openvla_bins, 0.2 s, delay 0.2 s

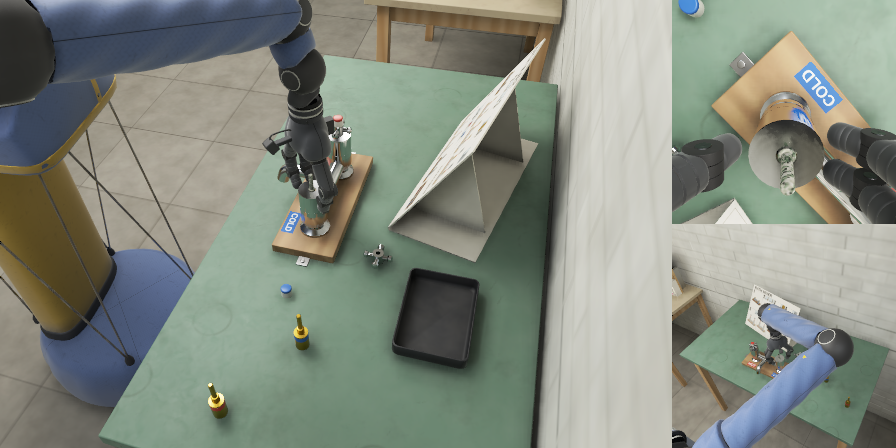R -44 -66 1134, 4 69 72, -47 -62 62, 63, tips 0 -43 177, 15 42 178, -15 42 178. Base. Camera 894, -3 -69 -72

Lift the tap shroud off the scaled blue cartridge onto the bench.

128 128 128 128 128 128 106 128 128 128 128 128 128 128 128 128 128 128 128
